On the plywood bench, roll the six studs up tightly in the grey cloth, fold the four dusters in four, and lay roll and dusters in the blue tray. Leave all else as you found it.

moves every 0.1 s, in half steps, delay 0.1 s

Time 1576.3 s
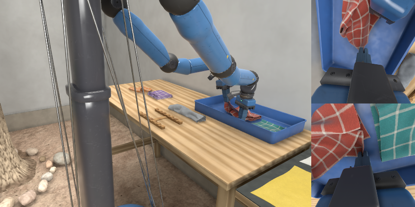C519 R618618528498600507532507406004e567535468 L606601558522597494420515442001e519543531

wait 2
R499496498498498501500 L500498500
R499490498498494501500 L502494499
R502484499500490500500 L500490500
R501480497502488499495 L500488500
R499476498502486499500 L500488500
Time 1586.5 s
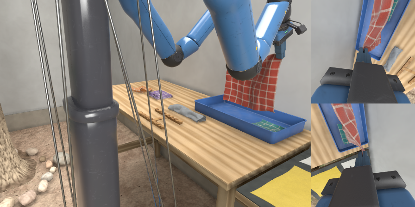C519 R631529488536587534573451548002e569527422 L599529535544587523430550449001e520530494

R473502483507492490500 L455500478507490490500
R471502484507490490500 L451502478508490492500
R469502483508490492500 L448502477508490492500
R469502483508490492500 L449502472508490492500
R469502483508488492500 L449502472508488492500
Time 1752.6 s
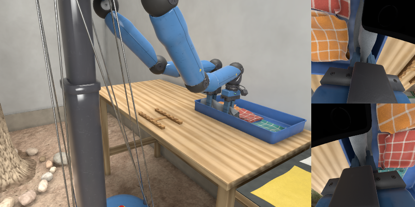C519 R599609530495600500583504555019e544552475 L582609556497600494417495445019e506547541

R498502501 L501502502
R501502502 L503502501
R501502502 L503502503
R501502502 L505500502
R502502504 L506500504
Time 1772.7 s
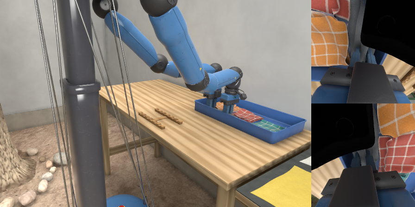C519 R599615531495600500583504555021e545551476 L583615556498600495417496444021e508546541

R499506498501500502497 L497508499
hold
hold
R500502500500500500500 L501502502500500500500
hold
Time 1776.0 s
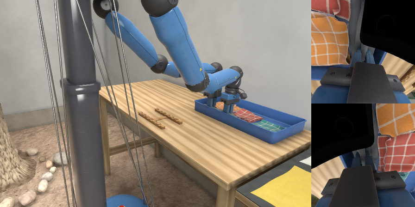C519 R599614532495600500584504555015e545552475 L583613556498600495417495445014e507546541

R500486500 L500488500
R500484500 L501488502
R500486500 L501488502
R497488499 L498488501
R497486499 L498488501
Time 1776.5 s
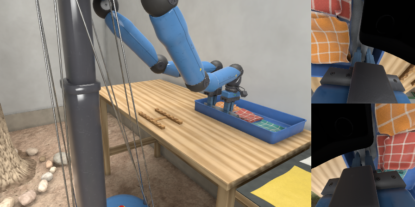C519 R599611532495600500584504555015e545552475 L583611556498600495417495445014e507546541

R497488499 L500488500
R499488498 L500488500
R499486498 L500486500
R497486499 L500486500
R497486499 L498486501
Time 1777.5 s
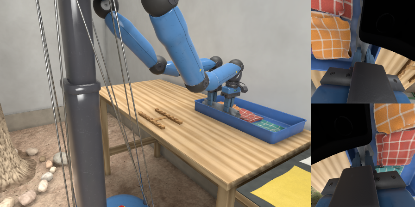C519 R599605531496600501584503555015e544552475 L583605556499600495417496445014e506548540

R497484499 L500482500503498497500
R497486497502500499500 L500486500
R497486497502500499500 L500486500
R497488497 L500486500501498497500
R497490499 L498488501
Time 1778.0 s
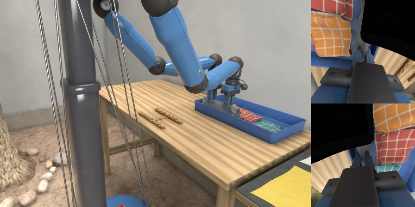C519 R599602531498600502583501555015e544553474 L583602556501600496417498445014e505549540

R497490499500500500500 L498490501
L500492500502498499500
hold
hold
hold
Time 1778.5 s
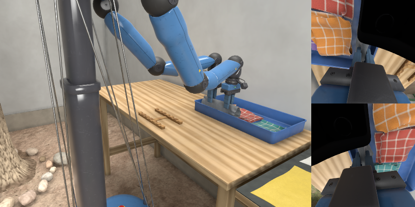C519 R599601531498600502583501555015e544553474 L583601556501600497417499445014e504549540

hold
hold
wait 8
R497490499501500497500 L498490501501500497500
R497482497 L498482501
R497476497503500497500 L497478499503498497500
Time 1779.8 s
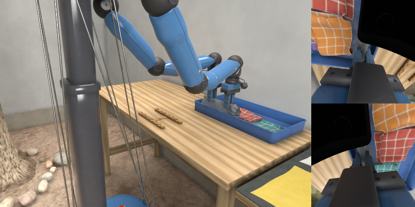C519 R599600531499600503584499555015e543553474 L583600556502600497416500445014e504549540

R497474497503500497500 L497474499505498496500
R497472497502498495500 L497470499504498494500
R497468497502500495500 L497468499504498494500
R497468497502500495500 L497468499504498494500
R497470497504500494500 L497468499504498494500
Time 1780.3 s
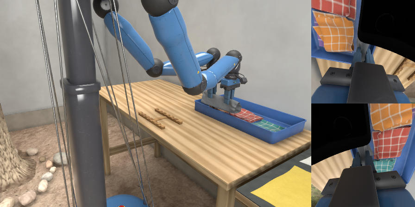C519 R598593531503600505584494555015e542555473 L583593555507600500417506445014e502551539

R497470497505500496500 L497470499504498494500
R497472497503500497500 L497470499505498496500
R497474497502500495500 L497474499505498496500
R497478497502500495500 L497478499502498495500
R495482498503500497500 L495482498502498495500
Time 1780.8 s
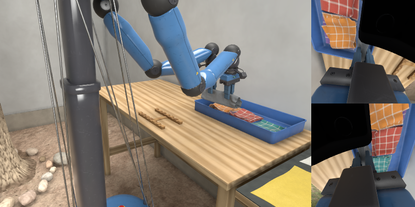C519 R598587531508599509583488554015e540556472 L582587555512599503417511445014e501552538

R494488496 L495486498503498497500
R491492495501500497500 L492492497
R489496496501500497500 L490496498501498497500
R485498496501500497500 L488498497503498497500
R482498495 L483496496
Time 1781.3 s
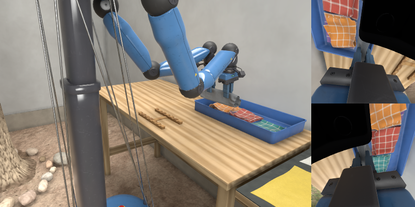C519 R596585530511599510583485554015e539557471 L581585554514599504418514445014e499554537

R475498493502500499500 L476496495
R473498492 L473498494501498497500
R470498491501498497500 L471500493
R466500493 L466500493501496497500
R464500492 L464500494
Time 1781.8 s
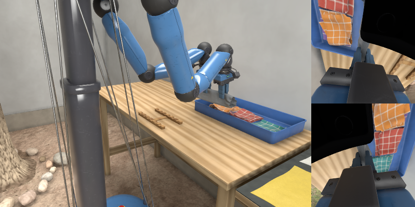C519 R590586529513599512582483554015e534560468 L574586553516599505418516445014e493558536

R464500492 L464500494502498499500
R464500492502500499500 L464500494
R464502492 L464500492501498497500
R464500492499500498500 L464500492
R464500492 L464502494
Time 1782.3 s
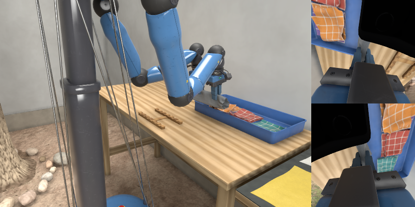C519 R580587527513598512582482554015e528564464 L564587551517598506418518445014e484563534

R464502492 L464498494
R466502493502498499500 L467498495502498499500
R471500493 L472498495
R473500492 L473498494
R478500494 L478498494
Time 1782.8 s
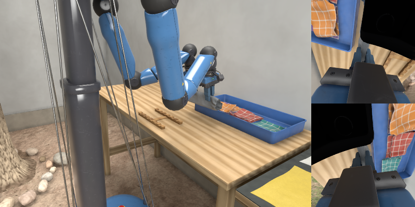C519 R572588525514598513581481555015e522566460 L556588549517598507419518445014e476566532

R482502495 L481500497
R489500496
R495498498
hold
L500496500
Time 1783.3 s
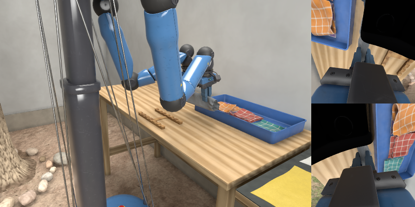C519 R569589525514598513581481555015e520567458 L553589549517598507418518445014e472567532

hold
hold
hold
B500501500
B500506500
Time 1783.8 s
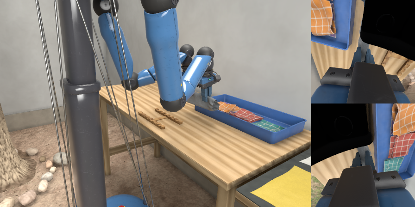C519 R569589525514598513581481555015e520567458 L553589549517598507418518445014e472567532

B500514500
L497496503499496498500 B500522500
B500530500
B500537500
B500543500
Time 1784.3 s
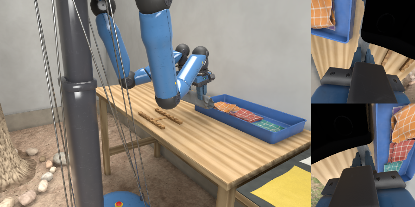C519 R563589534514598513581481555015e515567466 L547588558517598507419518444014e467567539

B500548500
B500552500
B500556499
B500559499
B500560500
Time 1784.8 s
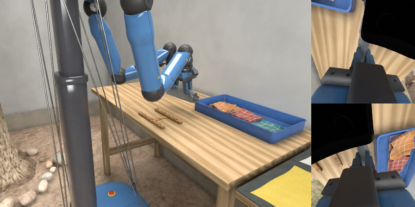C519 R547589558514598513581481555015e500567489 L531589582517598507419518445014e452567562

B500561500
B500560500
B500558500
B500555500
B500551500
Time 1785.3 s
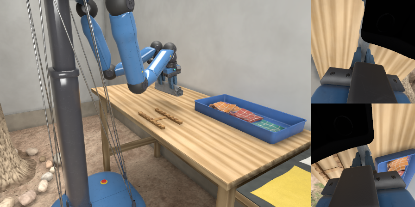C519 R529589586514598513581481555015e482567517 L513589610517598507419518445014e434567590

B500545500
B500540500
L503496497502498499500 B500534500
B500527500
B500518500
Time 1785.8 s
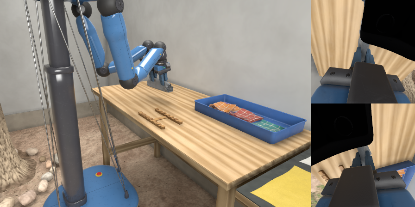C519 R517589605514598513581481555015e469567537 L501589629518598507419518445014e421567610

B500510500
hold
hold
hold
hold
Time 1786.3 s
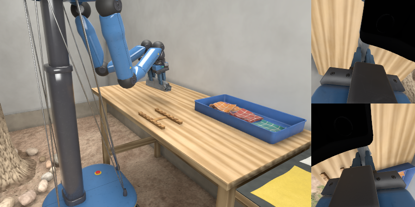C519 R515589608514598513581481555015e466567541 L499589632517598507419519445014e418567615

hold
R496498502 L496496502500500500500
hold
R499502498 L499500498
R497506497499500503500 L497504497499500503500
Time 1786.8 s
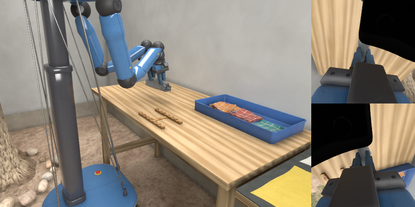C519 R515589608514598513581481555015e466567541 L499589632517598507419518445014e418567615

R493510499497500503500 L493508499497500503500
R491510500497500503500 L491510500497498503500
R489514500496500506500 L489512500495498504500
R488514499496500506500 L489514500495500504500
R490514498496500506500 L490516498496500506500
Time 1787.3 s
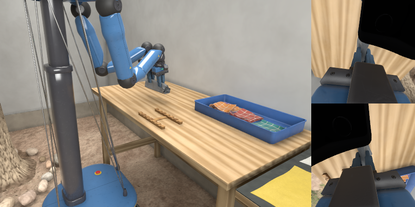C519 R513593608510599510582486555015e466567541 L497593632513599504418513444014e418567615

R490518498496500506500 L490516498496498506500
R490518498496500506500 L488516499496498506500
R488518499496500506500 L488518499496500506500
R488516499497500503500 L489516500498500505500
R490516498497500503500 L490516498497500503500
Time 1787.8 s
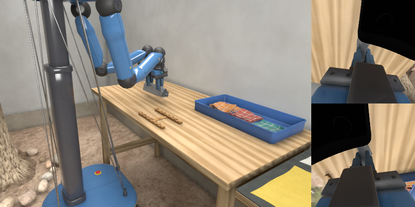C519 R510599608504600507583493556015e466567541 L494599632507600501417506444014e417568615

R492514497497500503500 L492514497497500503500
R494512496497500503500 L492512497
R494510496 L495510498499500503500
R494510496499500503500 L495510498
R495510498 L495508498499500503500
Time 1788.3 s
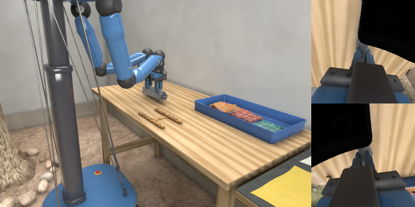C519 R509603607501600504583497556015e466567541 L493603631504600499417503444014e416568615

R495508498 L494508496
R496508495498500501500 L494506496
R496508495499500503500 L496506495498500501500
R497506497 L497508497
R497506497 L497506499
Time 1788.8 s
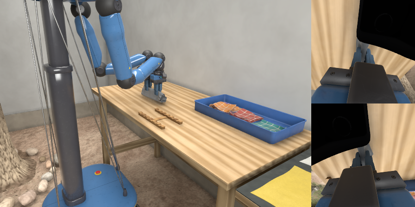C519 R508607606499600504583499556015e465567540 L492606630502600497417501444014e415568615

R495506498498500501500 L495504498501500502500
R495506498 L495506498
R497504499 L497506499
R497504499 L497504499498500501500
R497504499 L497504497
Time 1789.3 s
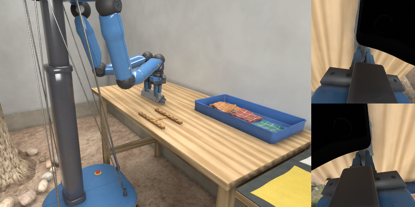C519 R507609606498600503583500556015e465568540 L491609630502600497417500444014e414568615

R499504498 L497506499
R499506498 L499506498
R497506499 L497504499
R497504499 L497504499
R499504498 L497504499
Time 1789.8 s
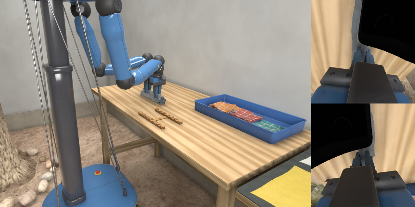C519 R507611606498600503583500556015e464568539 L490611630501600497417499444014e413568615

R499504498
R499502498 L499502498
R499502498 L499502498
hold
hold
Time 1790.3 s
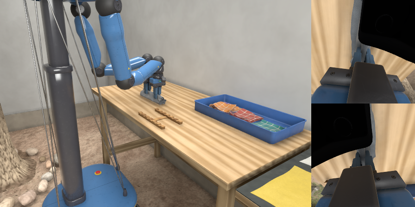C519 R507612606498600503583500556015e464568539 L490612630501600497417499444014e413568615

hold
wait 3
R500502500 L498502501
R500504500 L498504501
R499504498 L498504501
R499506498500500500510 L499506498500500500510
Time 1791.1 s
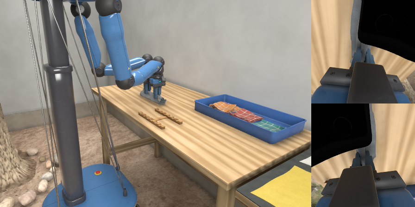C519 R507612606498600503583500556015e464568539 L490612630501600497417499444014e413569615

L499506498
R500502500500500500505 L498504501500500500505
hold
hold
L502500499
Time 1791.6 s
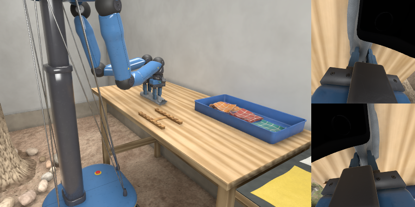C519 R506614606498600503583500556024e464568538 L490613630501600497417499444024e412569614

hold
hold
R500500500500500500504 L500498500500500500504
R500500500
R500498500
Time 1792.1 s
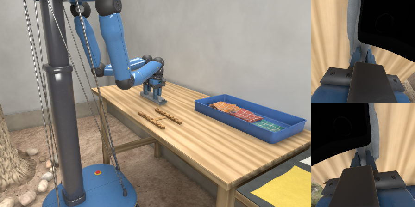C519 R506614606498600503583500556020e464568538 L490613630501600497417499444020e413569615

hold
R500498500500500500508 L500498500500500500504
hold
R499496498500500500504 L499496498500500500504
R499490498 L499490498
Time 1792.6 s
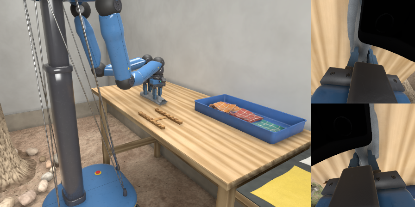C519 R507613606498600503583500556028e464568539 L490613630501600497417499444028e413569615

R498488501 L498488501
L498492501
R500498500
hold
hold
hold
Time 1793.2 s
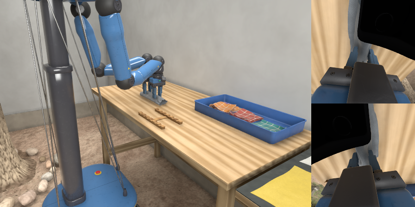C519 R506611606498600503583500556032e464568539 L490611630501600497417499444032e413569615

hold
L502500499
R502498499
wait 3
R497496499 L499494498
R497484499e500484500 L499482498e500484500
R500466500e500466500 L500466500e500466500
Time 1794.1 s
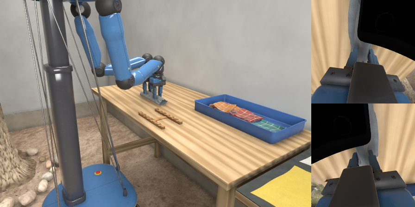C519 R507611605498600503583500556032e464568539 L490611629501600497417499444032e413568615

R500452500e501456502 L500454500e500458500
R500450500e501458502 L500450500e500458500
R500452500e501458502 L500452500e500458500
R500458500e500458500 L500456500e500458500
R500462500e500458500 L500460500e500458500
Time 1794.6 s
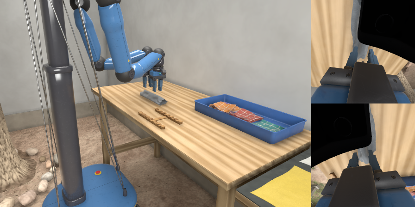C519 R507599605498600503583500556032e464557539 L490599629501600497417499444032e413558615

R500470500e499460498 L500470500e497460499
R500482500e499472498 L500484500e496474500
hold
R499500498
hold
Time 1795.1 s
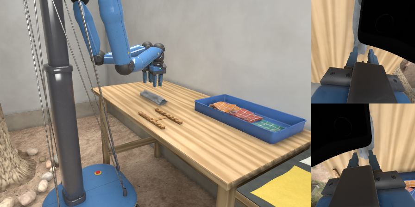C519 R507593605498600503583500556032e464549539 L490593629501600497417499444032e413550615

L500498500
hold
R503502503 L503502501
R509506505501500502497 L510506502500500500497
R513510505 L516510502497500499500
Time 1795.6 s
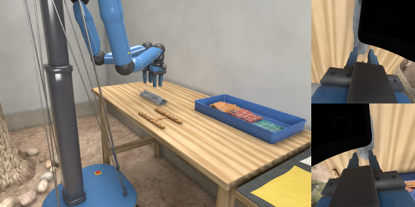C519 R507593606498600503583500556032e464549539 L491593630501600497417499444032e413550615

R517512508501502502500 L519512503
R519514509 L522516506499502498500
R519516509503502501497 L524518505499502498497
R519518509 L524518505497502499500
R519520509501500502500 L524518505
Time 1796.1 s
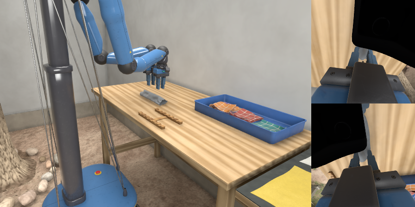C519 R512597608496600504583501555026e467548541 L497597631502600495417499445026e418549616

R519520509501500502500 L523520503
R518520507501502502500 L521522502497500499500
R514520507 L519522503
R511520506502500499497 L516520502499500498497
R508520503502500499497 L511518500502502499497
